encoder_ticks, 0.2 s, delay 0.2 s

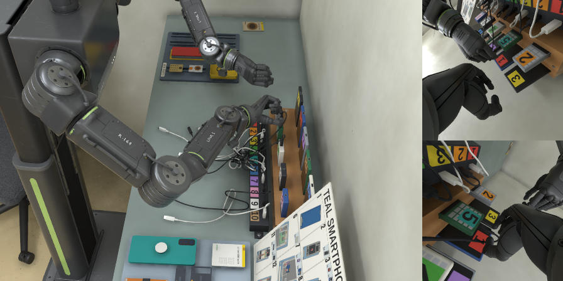R joints 54 20 -86 90 -23 -30 3, 590 84 145, 97 5 -25, -6 100 -1, 9, tips 14 24 90, 14 55 91, 5 36 62, -8 34 55, -18 33 48. L joints 67 65 -104 118 -48 -40 36, 553 207 191, 96 23 -14, -23 97 0, 6, tips 14 -26 90, 15 -53 92, 5 -37 62, -9 -34 55, -18 -32 50. Torso joints 791. Base. Camera 492 -991 1109, -7 70 -71, 99 11 0
2664,2273,1074,3078,1781,1701,2088,9,14,24,90,14,55,91,5,36,62,-8,34,55,-18,33,48,2812,2782,865,3394,1502,1595,2458,6,14,-26,90,15,-53,92,5,-37,62,-9,-34,55,-18,-32,50,791,0,0,2048

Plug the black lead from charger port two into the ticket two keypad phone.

2657,2295,1066,3147,1789,1654,2072,9,14,25,90,14,54,91,5,37,63,-8,34,55,-18,34,48,2811,2782,865,3394,1501,1594,2459,6,14,-26,90,15,-53,91,5,-37,62,-9,-34,55,-18,-33,49,791,0,0,2048
